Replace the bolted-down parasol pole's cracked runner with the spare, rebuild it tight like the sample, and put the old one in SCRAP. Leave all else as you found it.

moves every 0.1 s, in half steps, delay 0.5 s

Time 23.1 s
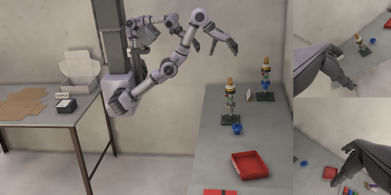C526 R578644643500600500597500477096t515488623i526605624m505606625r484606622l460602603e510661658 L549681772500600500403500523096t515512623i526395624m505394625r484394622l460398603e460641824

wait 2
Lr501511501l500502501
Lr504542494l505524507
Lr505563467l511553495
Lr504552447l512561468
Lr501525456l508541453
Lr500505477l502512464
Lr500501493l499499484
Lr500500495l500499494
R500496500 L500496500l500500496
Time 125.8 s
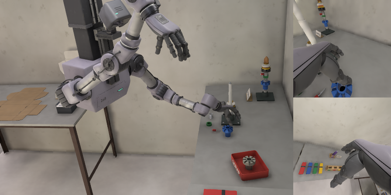C526 R509592516500600500576500435096t515488623i526605624m505606625r484606622l460602603e455609561 L601770685538587467434500425078t515500625i525407626m505407625r489460566l473462559e494724720

L446490477500498500500
L441500486500498502500
L439512501500498502500
L448518505500500502500
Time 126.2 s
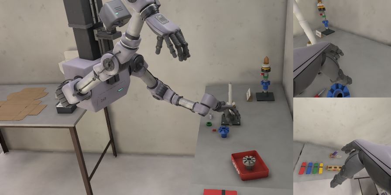C526 R509592516500600500576500435096t515488623i526605624m505606625r484606622l460602603e455609561 L600770684538587467434500425078t515500625i525407626m505407625r489460566l473462559e494724721

L466512501
L486506498500502500500
L496502499
hold
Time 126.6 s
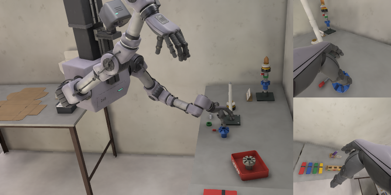C526 R509592516500600500576500435096t515488623i526605624m505606625r484606622l460602603e455609561 L590768680539586467435501424078t515500625i525407626m505407625r489460566l473462559e487726723

hold
L503512495
L505524493t500499500i500501500m500502500
L505530491t500496500i500504500m500505500
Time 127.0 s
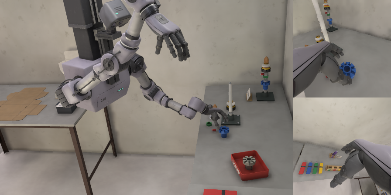C526 R509592516500600500576500435096t515488623i526605624m505606625r484606622l460602603e455609561 L582771681538587468435500424078t515500625i525407626m505407625r489460566l473462559e480726725

L505528493m500505500
L503522495t500496500i500504500m500505500
L503516495t500496500i500504500m500505500
Lt500496500i500504500m500505500
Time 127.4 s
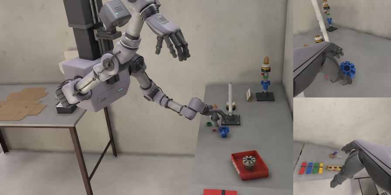C526 R509592516500600500576500435096t515488623i526605624m505606625r484606622l460602603e455609561 L582773680538587467434500424078t515500625i525407626m505407625r489460566l473462559e480726725

Lt500496500i500504500m500505500
Lt500496500i500505500m500505500
Lt500496500i500505500m500505500
Lt500501500i500505500m500499500
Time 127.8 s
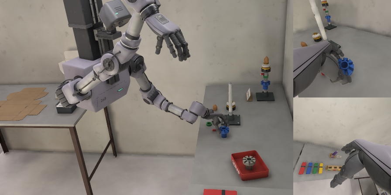C526 R509592516500600500576500435096t515488623i526605624m505606625r484606622l460602603e455609561 L583778679538587467434500424069t515496625i524411626m505413625r489460566l473462559e479730720

Lt500498500i500501500m500501500
Lt500491500i500502500m500503500r500500498l500500499
Lt500484499i500504500m500507499r500500497l500500497
Lt501484499i500506500
Lt501485499i499508499m500508498r500500497
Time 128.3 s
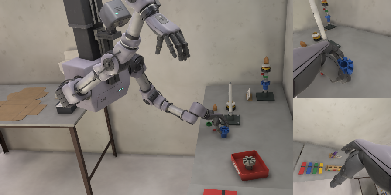C526 R509592516500600500576500435096t515488623i526605624m505606625r484606622l460602603e455609561 L583779679538587467434500424060t515492624i524417626m505418625r489460566l473462559e479730719

Lt501485499i499509499m500509498r500500497l500500498
Ll500500498
L498502500r500500497l500500498
Lm500507499l500499498
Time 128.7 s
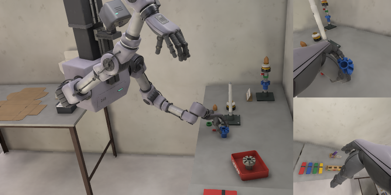C526 R509592516500600500576500435096t515488623i526605624m505606625r484606622l460602603e455609561 L583779679538587467434500424058t515491625i524417626m505419625r489460564l473462558e479730719

hold
Lr500499497l500499498
hold
hold
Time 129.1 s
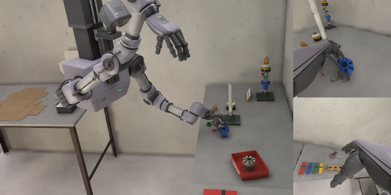C526 R509592516500600500576500435096t515488623i526605624m505606625r484606622l460602603e455609561 L583778679538587467434500424056t515490625i524418625m505420625r489460561l473462555e479730719

L504480497500496500500r500499499l500499499
L509456495500492500500
L523428489500490500500
L532408485500490500500
L538400482500490500500
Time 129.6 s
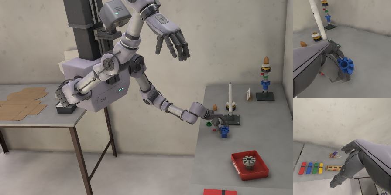C526 R509592516500600500576500435096t515488623i526605624m505606625r484606622l460602603e455609561 L583779679538587467434500424056t515490625i524418625m505420625r488459557l473461552e479730719

L538400482500490502500
L540396482500492502500
L540398482500494500500
L540396482500494500500
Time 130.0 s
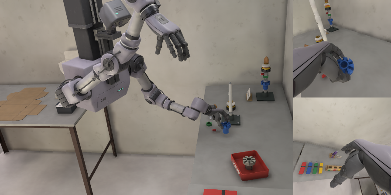C526 R509592516500600500576500435096t515488623i526605624m505606625r484606622l460602603e455609561 L586767677540587470439500421056t515490625i524418625m505420625r488458556l472460551e483729719

L540398482500492500500
L540400482500492500500
L540400482500492500500
L540402482500492500500
